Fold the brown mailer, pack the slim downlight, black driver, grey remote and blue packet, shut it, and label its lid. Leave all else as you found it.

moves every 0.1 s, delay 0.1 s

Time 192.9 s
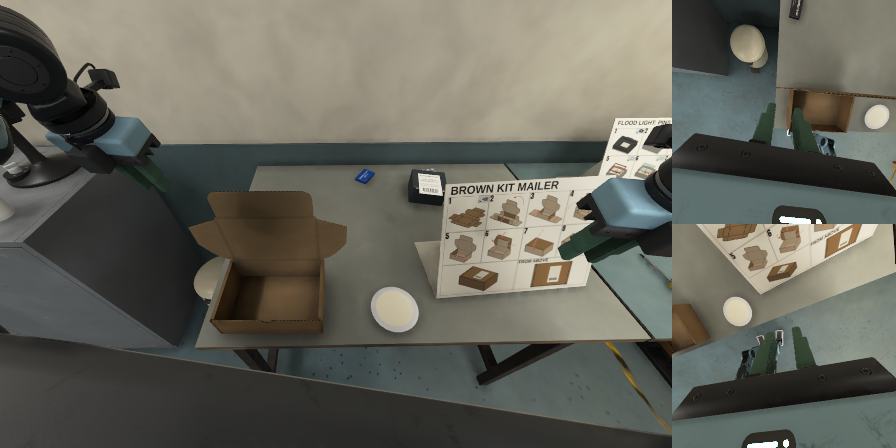C547 R586577303501598518599502487024e639552246 L420572338504596527599500486024e364546275 E508547

B493500526
B495500517
B498500508
hold
hold
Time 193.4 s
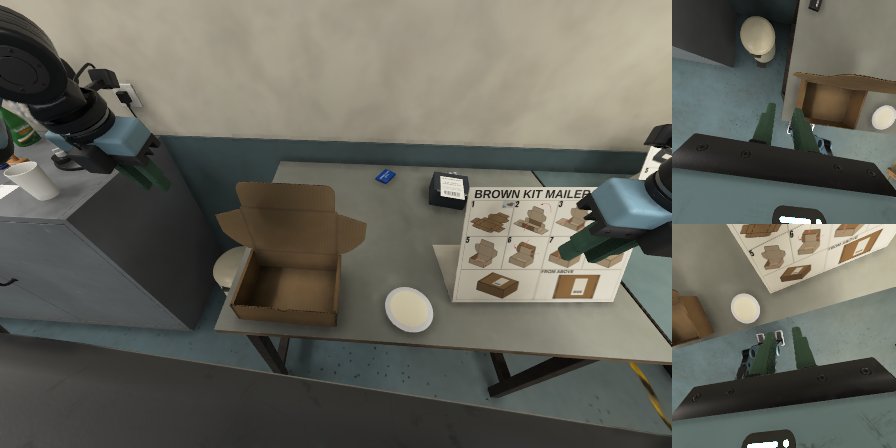C547 R586577303501598518599502487024e639552246 L420572338504596527599500486024e364546275 E508547

hold
hold
R495513502 L524512493
R489527504 L549524487499500500500
R488534506 L560530485
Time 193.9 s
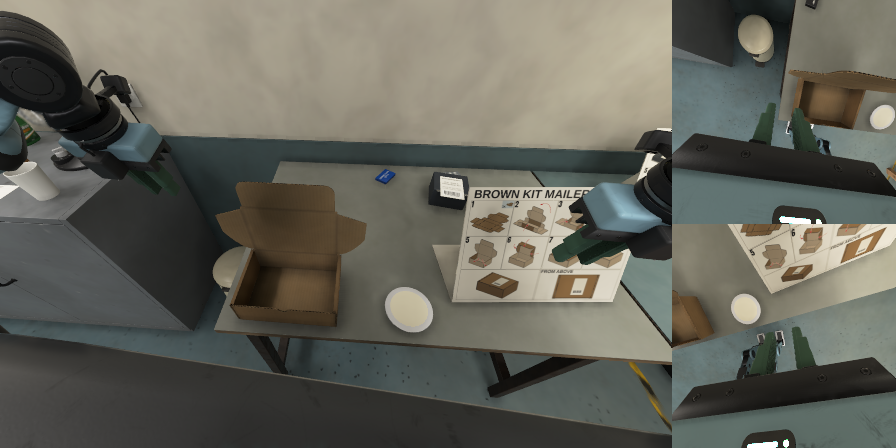C547 R584582304501598518599501487024e639554247 L430577335504596527599500486024e368547280 E508547

R488532506501500501500 L560528485499500499500
R487532505 L559528484499500499500e531508535
R487532504501499500500 L558528483
R487532505501499500500 L558528484499500499500
R488532505 L558529485
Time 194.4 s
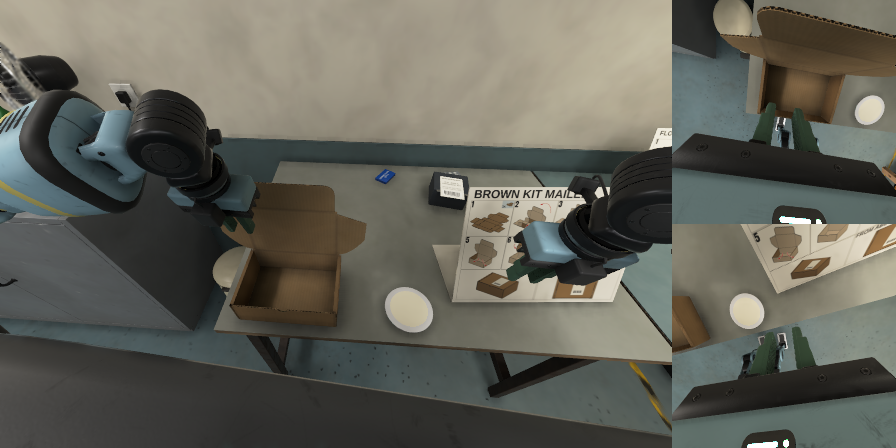C547 R577600307501598519599502488024e636562250 L462592327504597525599499487024e385553299 E508547

R488532506501500501500 L558528485499499499500
R489533505 L558528484e553515527
R490533506 L558528484499500500500e555515523
R492533507 L558529484e557517517
R494533508501500501500 L557530486499500499500e557520511
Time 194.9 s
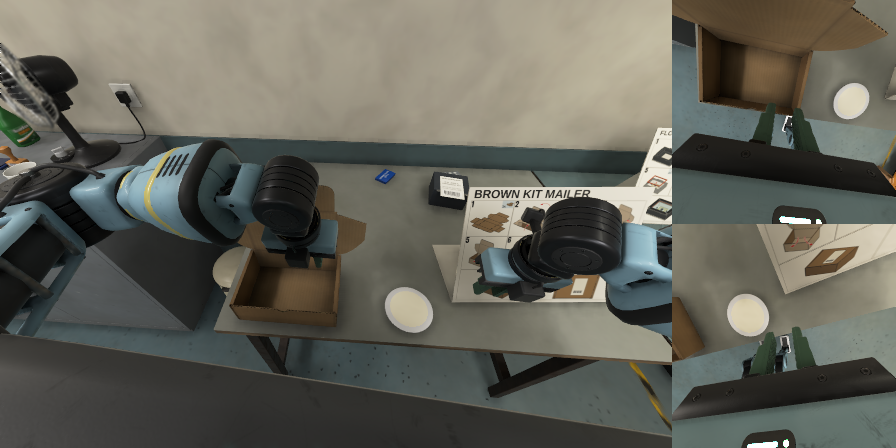C547 R572618310500598519599502488024e633571253 L493608318504597523599499488024e415562312 E508547

R496533508 L555533489e554520506
R498534508 L549541497499500499500
R499533509501500500500 L541548506499500499500
R500533510e495510501 L531554515499500499500
R501531510501499500500 L522554520
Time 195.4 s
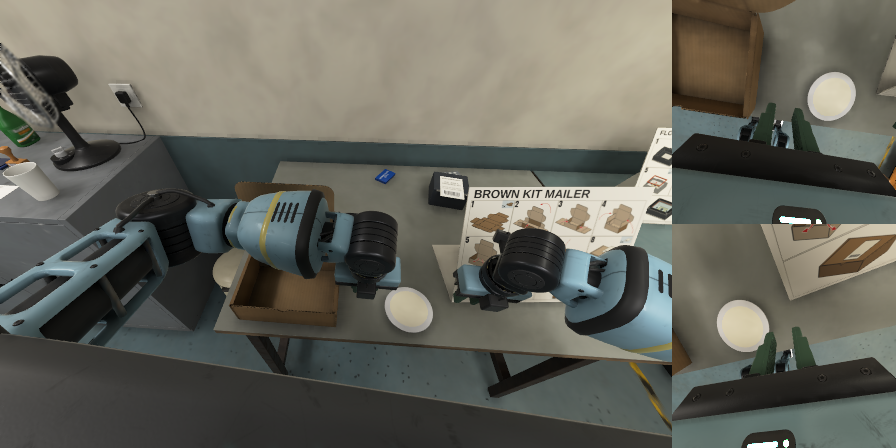C547 R571636314500598520599503488024e630578253 L518631318505598521599498488024e438575312 E508547

R500519506 L511535515
hold
hold
L498500501500500499500
hold
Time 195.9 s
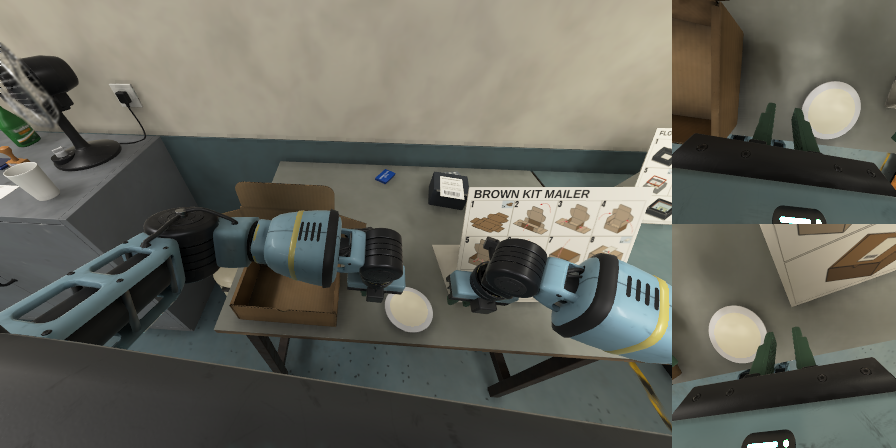C547 R571641316499598521599503489024e629580254 L521640322506598521599497488024e441579311 E508547

R500504500 L500504500
R498522501 L503522500
R496539501 L505539500e508516493
R496534500 L505534500
R496519501 L504519500
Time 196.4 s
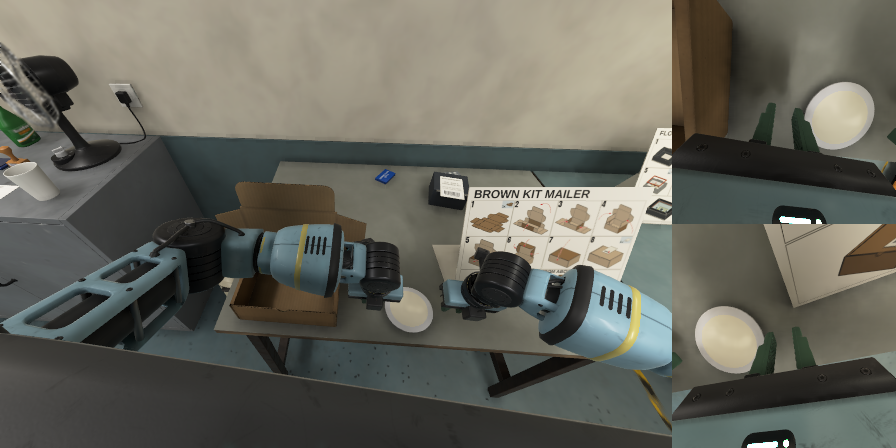C547 R570653316500598521599503489024e626585253 L522652322506598520599497489024e443584308 E508547

R496511501 L503511499
R496511500 L503511499
R495507500 L505507500
R493502501500500501500 L507502500
R493499501 L507500499
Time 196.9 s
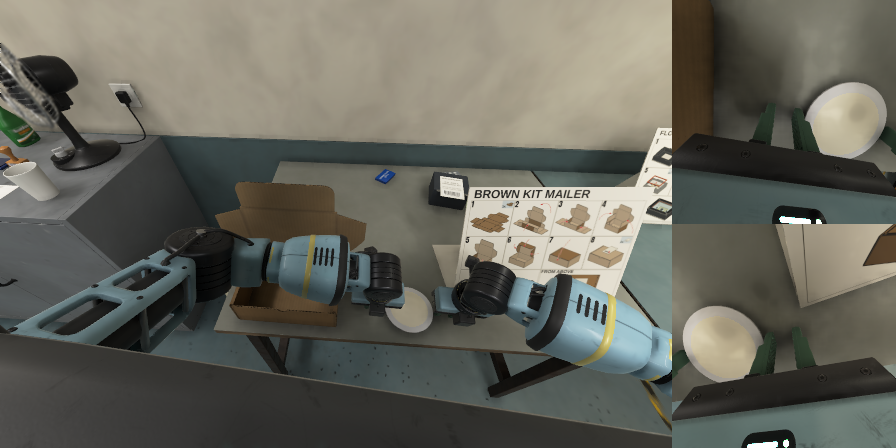C547 R567658316499598521599503489024e624588255 L525656322506598521599497488024e446587306 E508547

R494499501 L506499499
R495494500 L504494499
R496487500 L503487499
R496475501 L503475499
R495466501e505486506 L501465499e496482509
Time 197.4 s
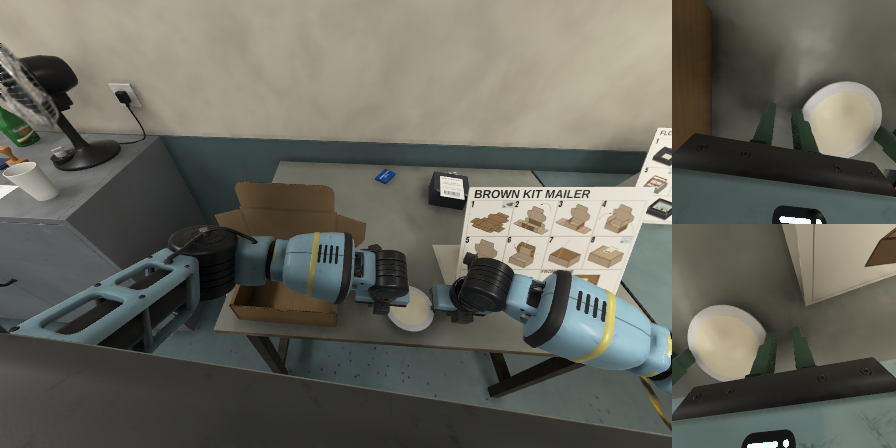C547 R566652316500598521599503488023e624586256 L526651322505598521599498489023e447585307 E508547

R490461500e503485509 L496461499e491480510
R484463498e498489512 L490462498e486482509
R480464498 L486464497e483483508
R479467499 L486467497
R486479500 L492479498
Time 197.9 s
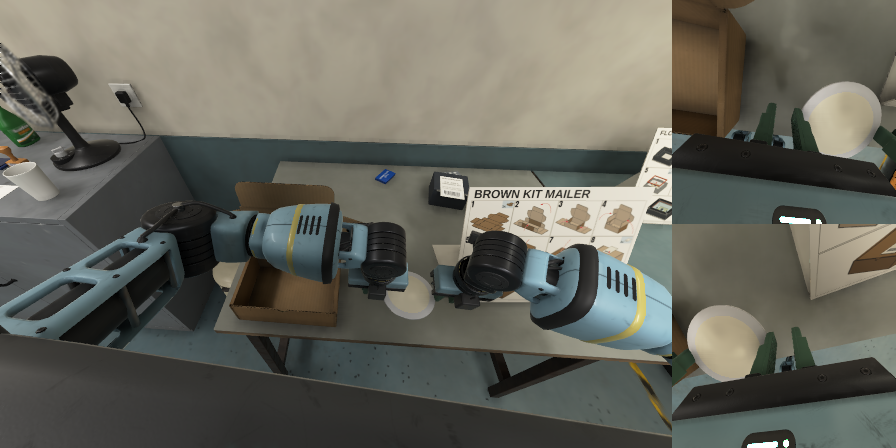C547 R560633316500598521599503488022e624580262 L520632321505598521599497489023e440575312 E508547

R493492500
L503498499
R497498500501500501500
hold
hold
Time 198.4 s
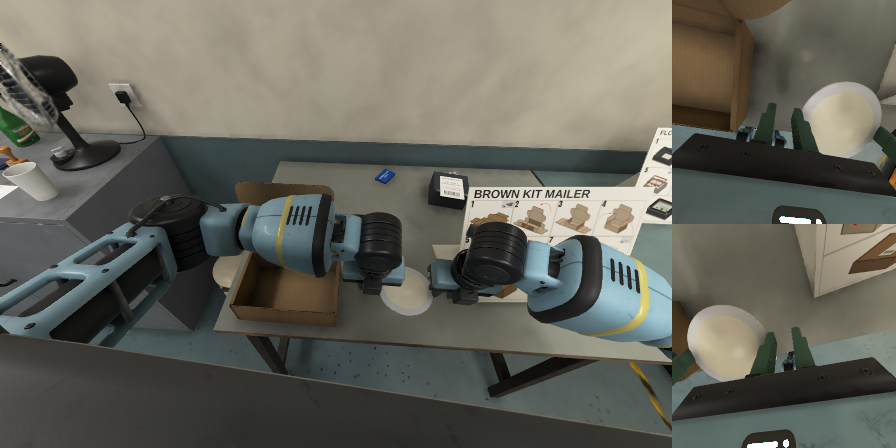C547 R558631316500598521599503488022e623580262 L518630321505598521599498489023e439574312 E508547

hold
R476500504500499501500 L482499502
R455499508 L461499505499500499500
R443498510 L450499508
R444498510501499501500 L450499508e449494494
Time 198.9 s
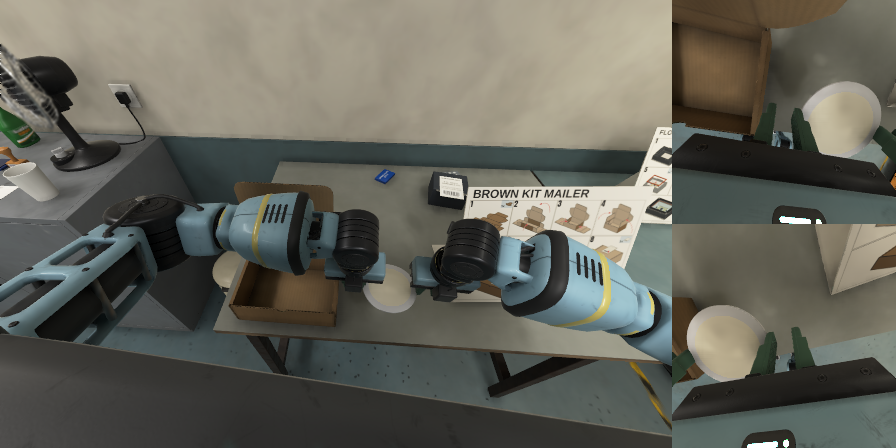C547 R545631319500598521599502488022e613584272 L505630323505598521599498489023e425574312 E508547

R446499509 L452499507500499499500e450492491
R446499509 L452499506e451493487
R445499509500498501500 L452499507e452493484
R445499509 L451499507499500499500e453492481
R445498510 L451499507e455491479
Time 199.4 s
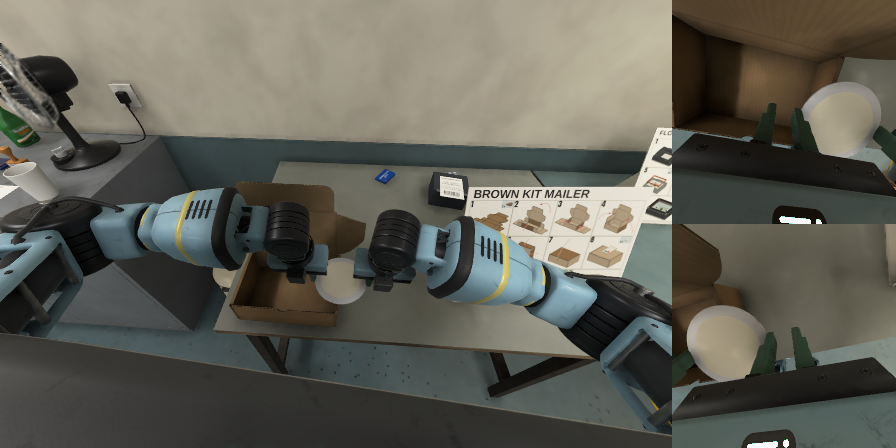C547 R517632324500598520600502490022e589587285 L477630328504598521600498491023e399570305 E508547

R446498509501499502500 L452499507500499499500e457491476
R446500509 L452501507e460491474
R449504510501498501500 L455504508
R462521510 L469521508
R479537509500499502500e480510497 L485538509
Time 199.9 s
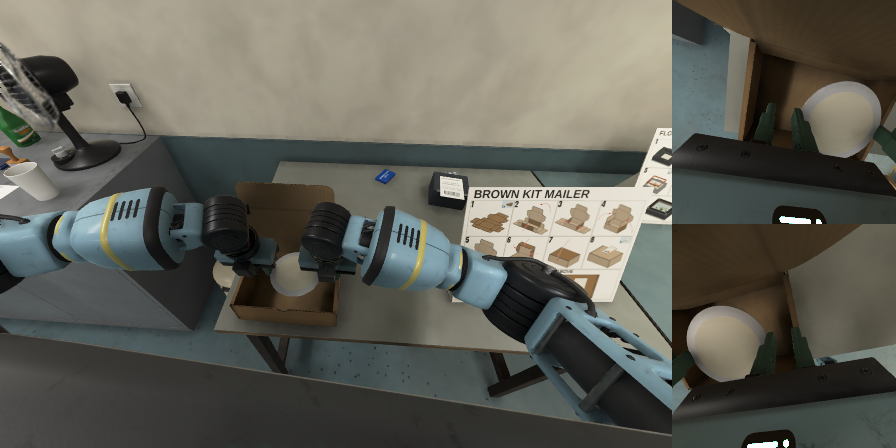C547 R493636329500598521600502492022e565587290 L453634333504598521600498492023e381567293 E508547

R491547506 L497548505499500499500
R496546503 L503547502
R496532501 L503532500
R496517499 L503517499
R496509499 L503509499
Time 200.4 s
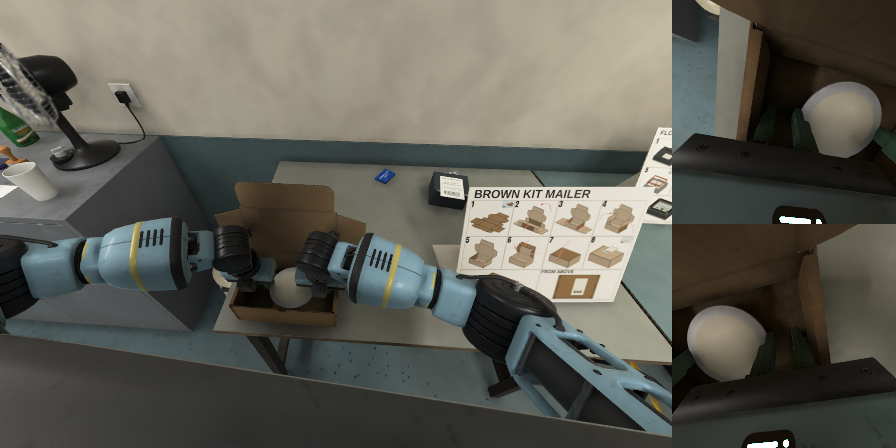C547 R492655331499598521600502492023e561593286 L451653335504598520600498493023e383575291 E508547

R497509499 L504509498
L504505499
Le501498502
R497500500
hold
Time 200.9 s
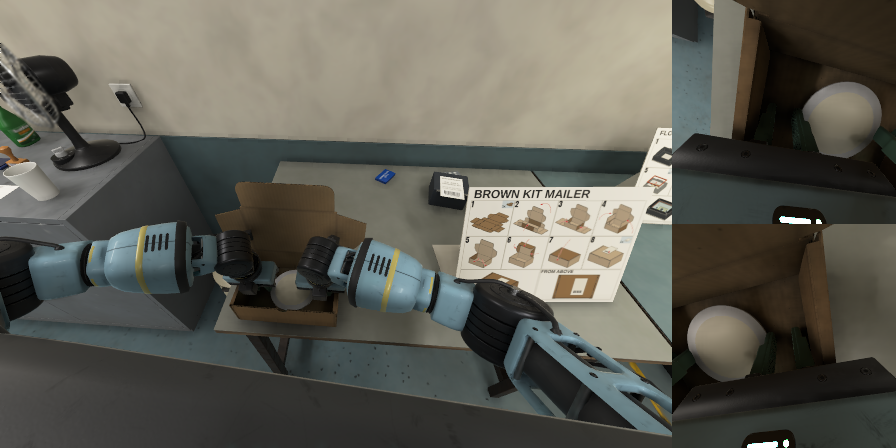C547 R492657331499598521600503492023e561594286 L451655334504598520600498493023e384576292 E508547

R497500500500500501477 L503500499500501499477
hold
hold
hold
R500497500 L500497500
